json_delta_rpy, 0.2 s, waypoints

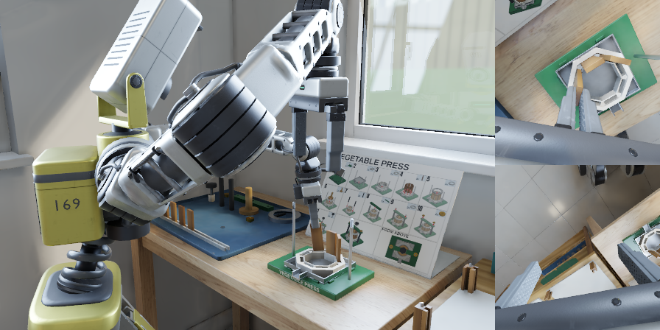R 330 -301 404, 0 0 -100, 0 100 0, 110. L 523 82 128, 13 -5 -99, -36 -93 0, 7. Base. Camera 42 -881 535, 28 93 -22, 96 -29 -2

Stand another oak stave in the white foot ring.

{"right": {"position": {"x": 0.0, "y": -0.1, "z": 0.0}}, "left": {"position": {"x": 0.0, "y": 0.0, "z": -5.0}, "grip": 0.00}}
